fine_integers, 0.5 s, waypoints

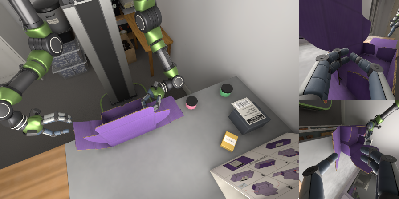R 427 -275 159, 10 82 -57, -13 58 81, 56, tips 0 -37 146, 12 36 147, -12 36 147. L 464 82 90, 68 -73 4, -73 -68 -5, 0, tips 0 9 144, 12 -9 145, -12 -6 144. Base. Camera 847 -5 753, -54 15 -83, 39 92 -8
42671,-27503,15891,-1054,26599,13784,5551,0,-3664,14563,1151,3596,14654,-1151,3598,14669,46400,8202,8970,16878,-7947,17987,0,0,937,14387,1151,-893,14535,-1152,-559,14423,0,0,0

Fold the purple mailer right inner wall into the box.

43023,-30166,6132,-1266,24462,17922,5522,0,-3706,14570,1151,3607,14647,-1152,3536,14664,46477,8104,8844,16804,-7919,18076,665,0,1233,14526,1152,-1093,14635,-1152,-1107,14589,4,-7,0
